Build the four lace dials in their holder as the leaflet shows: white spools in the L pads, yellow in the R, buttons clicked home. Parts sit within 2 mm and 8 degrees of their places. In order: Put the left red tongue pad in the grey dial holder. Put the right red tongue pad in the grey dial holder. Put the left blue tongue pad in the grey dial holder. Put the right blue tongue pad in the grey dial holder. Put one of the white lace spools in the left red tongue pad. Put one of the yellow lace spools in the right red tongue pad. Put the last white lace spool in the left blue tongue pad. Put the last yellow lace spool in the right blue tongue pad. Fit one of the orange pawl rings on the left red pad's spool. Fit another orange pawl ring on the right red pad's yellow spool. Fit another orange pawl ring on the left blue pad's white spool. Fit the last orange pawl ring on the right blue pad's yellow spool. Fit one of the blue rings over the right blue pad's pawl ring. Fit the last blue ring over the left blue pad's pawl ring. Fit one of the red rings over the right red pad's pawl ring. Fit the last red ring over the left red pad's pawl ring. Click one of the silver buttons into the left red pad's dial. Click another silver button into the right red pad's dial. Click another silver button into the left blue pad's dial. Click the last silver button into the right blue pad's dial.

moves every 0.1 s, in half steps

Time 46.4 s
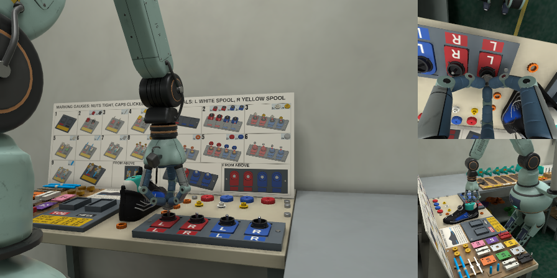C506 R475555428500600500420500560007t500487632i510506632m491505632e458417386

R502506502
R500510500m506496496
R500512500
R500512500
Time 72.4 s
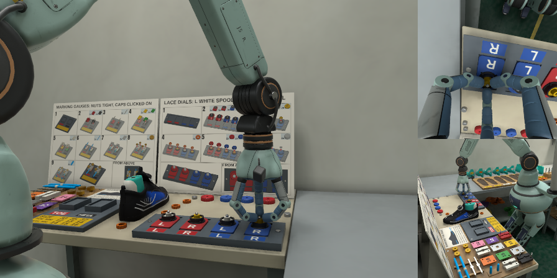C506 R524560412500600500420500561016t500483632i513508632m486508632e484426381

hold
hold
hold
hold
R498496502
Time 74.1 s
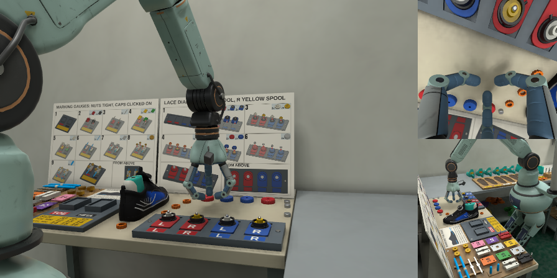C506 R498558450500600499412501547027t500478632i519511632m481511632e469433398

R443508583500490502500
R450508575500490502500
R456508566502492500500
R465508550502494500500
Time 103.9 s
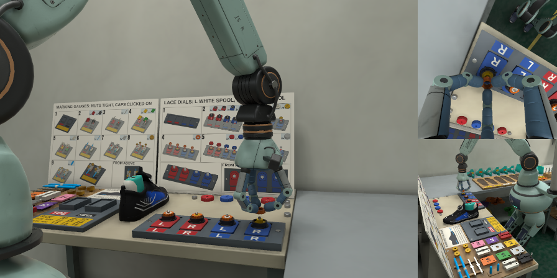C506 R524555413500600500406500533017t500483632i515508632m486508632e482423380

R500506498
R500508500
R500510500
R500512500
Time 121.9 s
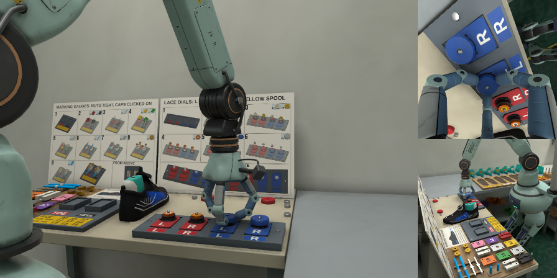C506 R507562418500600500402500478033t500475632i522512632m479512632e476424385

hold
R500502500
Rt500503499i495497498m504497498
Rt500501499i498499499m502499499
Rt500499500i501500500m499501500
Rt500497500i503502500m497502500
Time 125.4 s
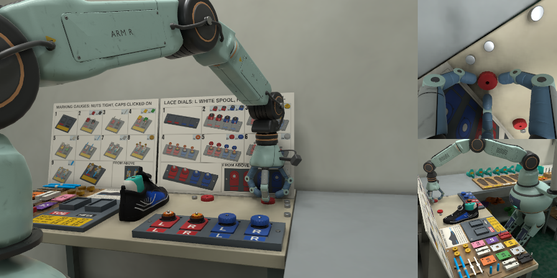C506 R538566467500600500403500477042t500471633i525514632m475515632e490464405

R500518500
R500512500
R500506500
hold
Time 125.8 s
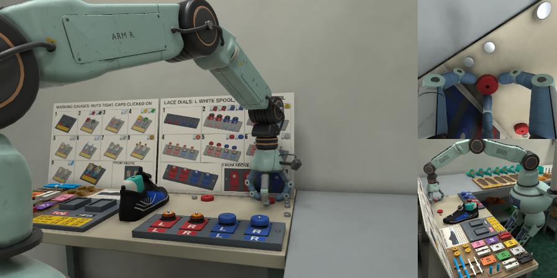C506 R538568467500600500403500477042t500471633i525514632m475515632e491466405

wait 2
Rt500506500i496498500m504498500
hold
Ri496498500m504498500
Rt500498500i498499500m504497500
Rt500500499i498498499m502498499
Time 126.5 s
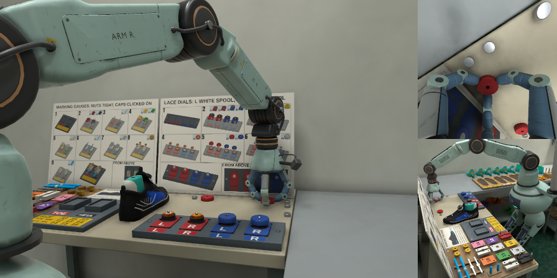C506 R538568467500600500403500477035t500475633i522513633m478513633e491466405

Rt500503498i495497497m504497497
Rt500506497i492496496m506497496
Ri493497496
R500496500t500504498
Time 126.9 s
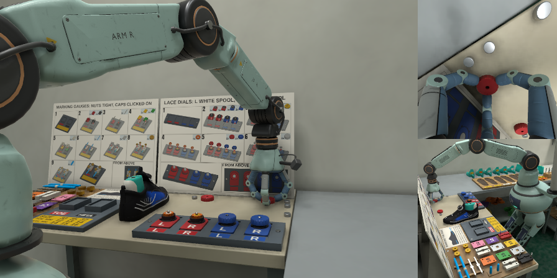C506 R538568467500600500403500477033t500476632i521512632m478512632e491466405

R498486498
R490476492m506497497
R477468478
R460466463
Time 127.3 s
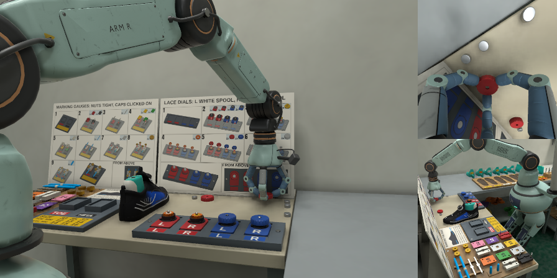C506 R535563465500600500403500477033t500476632i521512632m478512632e489459404

R442470444
R429476432
R425482429
R425486429
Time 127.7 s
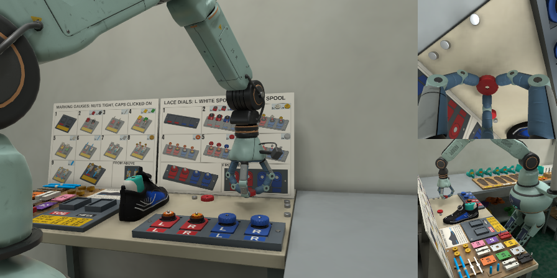C506 R521558451501600501403501477033t500476632i521512632m478512632e481439397

R425488429
R425490429
R425490429
R429492432
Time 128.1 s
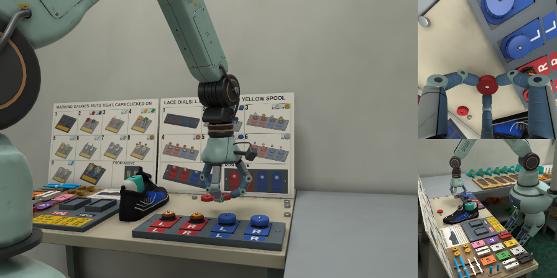C506 R504556435501600501403501477033t500476632i521512632m478512632e472425389

R435494438
R445500450i495496497
R460504463
R477508476
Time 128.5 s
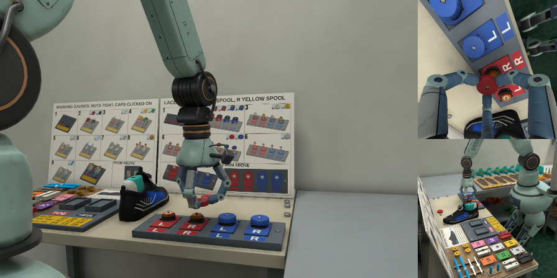C506 R492555424501600501403501477033t500476632i521512632m478512632e466419384

R490514490
R498514498
hold
hold
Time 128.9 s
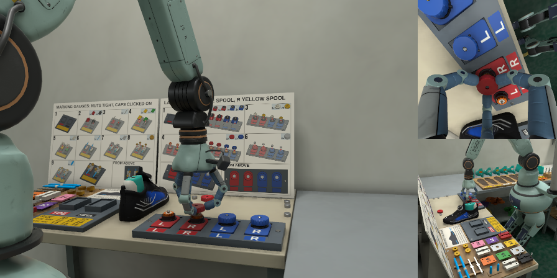C506 R491557423500600500403500477033t500476632i521511632m478512632e467420385

hold
hold
R500502500
R500504500
R500506500
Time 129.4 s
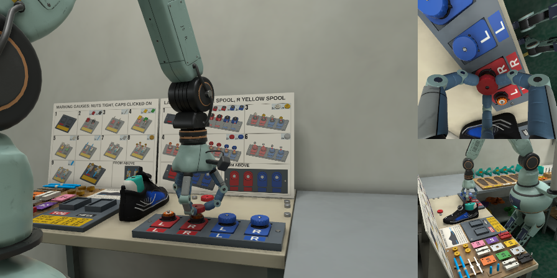C506 R491558423500600500403500477033t500476632i521511632m478512632e467420386

R500508500
R500510500
R500512500
R500512500
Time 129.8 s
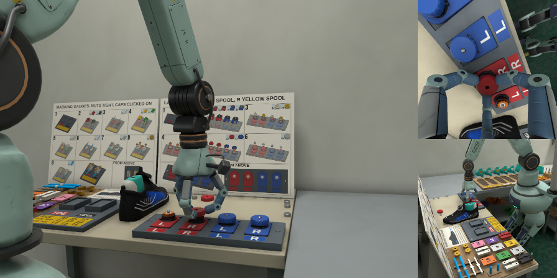C506 R491560423500600500403500477033t500476632i521511632m478512632e468421387

R500510500
R500508500
R500506500
hold
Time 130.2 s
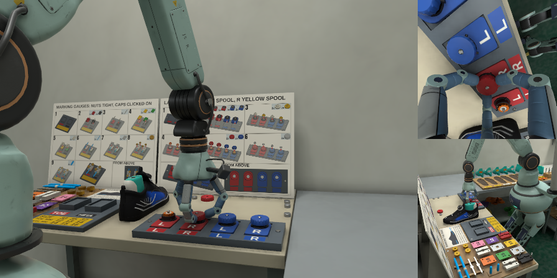C506 R491562423500600500403500477033t500476632i522511632m478512632e468422388

hold
Rt500503499i496498498m505498497
Rt500501499i498499499m502499499
Rt500499500i501500500m499500500
Rt500497500i502501500m497501500
Rt500497500i503502500m497502500
hold
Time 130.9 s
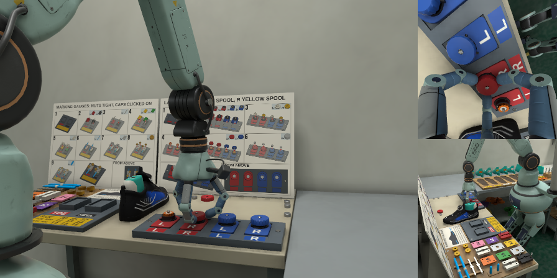C506 R491562423500600500403500477038t500473632i524513632m476513632e468422388

Rt500498500
hold
R500498500m499501501
R500490502t500499501i500501501
R501480506
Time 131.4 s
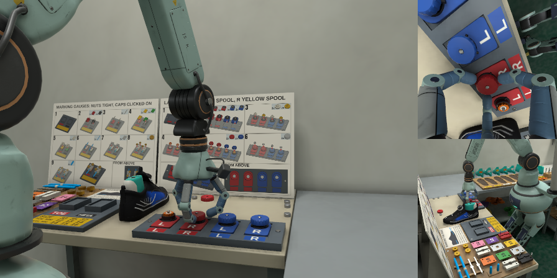C506 R491561423500600500403500477042t500471632i525514632m475514632e468422387

R502474522
R504474542500502500500
R507482568
R509494586500502500500
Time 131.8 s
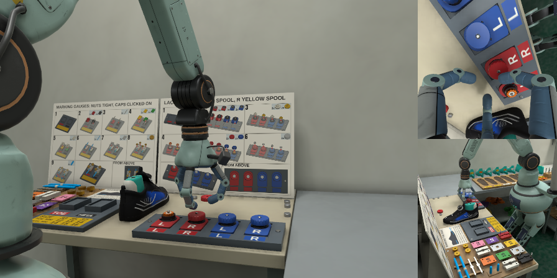C506 R492556432500600500402500478043t500470633i525515633m474515633e467422388

R509502594
R509506596500502500500
R509508594500504500500
R510510592
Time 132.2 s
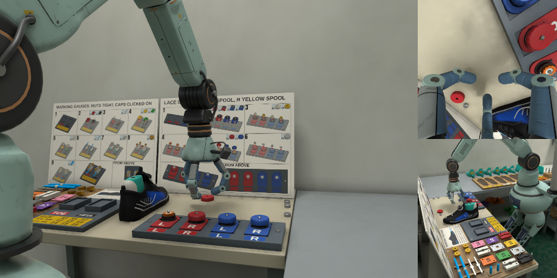C506 R494557450500600499402500480043t500470633i525515633m474515633e468432398

R508512592
R510512590502502500500
R508512580
R507514566502502500500
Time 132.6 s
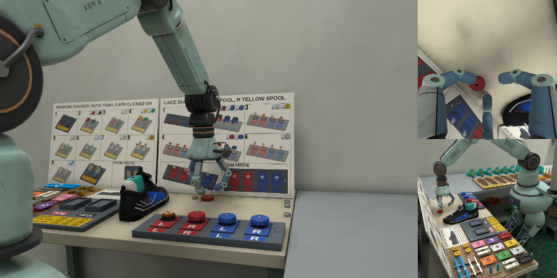C506 R496560472500600499402500481043t500470633i525515633m474515633e469445407

R505516544
R503516526
R500510512
hold
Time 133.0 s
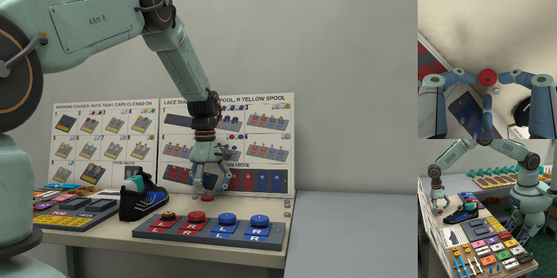C506 R496563479500600500402500482043t500470633i525515633m474515633e469452411

hold
hold
R500508500500504500500
R500516498500510500500
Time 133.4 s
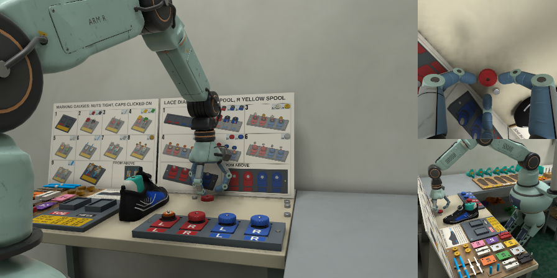C506 R496563479500600500401500483043t500470633i525515633m474515633e469452411

R500520498
R500520500
R500516500
R500510500
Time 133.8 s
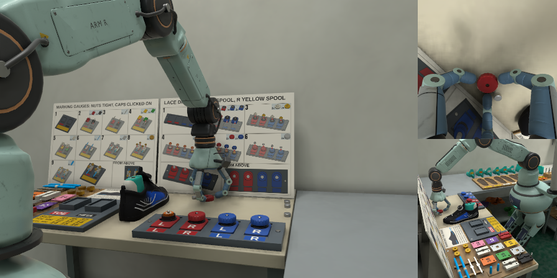C506 R496567479500600500401500486043t500470633i525515633m474515633e470455412

R500506500
R500502500
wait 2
Rt500506500i495497500m504498500
hold
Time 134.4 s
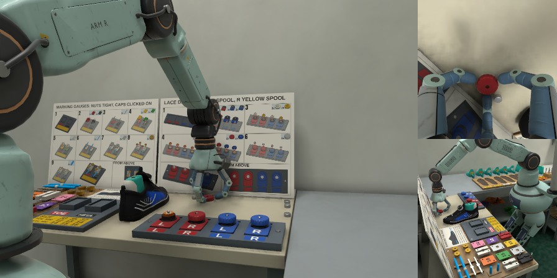C506 R496568479500600500401500486041t500472633i524514633m475514633e470455412

Rt500505500m504498500
Rt500499500i499500500m504497500
Rt500500498i497498498m503498498
Rt500503498i494497497m505497497
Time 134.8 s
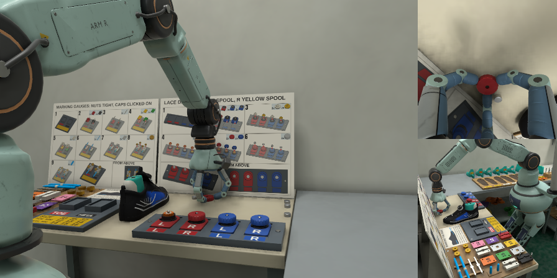C506 R496568479500600500401500486035t500474633i522513633m478512633e470455412

Rt500504498
hold
R500494500
R500486498i496497498
